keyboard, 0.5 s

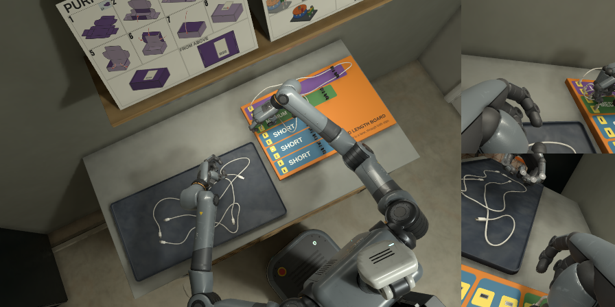R 56 1442 545, -4 98 -21, -96 -9 -25, 26, tips 17 18 108, 27 75 109, 6 44 76, -13 40 67. L -103 1391 360, 72 64 26, 46 -17 -87, 9, tips 18 -28 107, 26 -64 109, 6 -44 74, -13 -40 67. Base. Camera 1508, -5 96 29, 100 5 0

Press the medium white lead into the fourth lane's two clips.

R> d4 r57 s8 L> x1
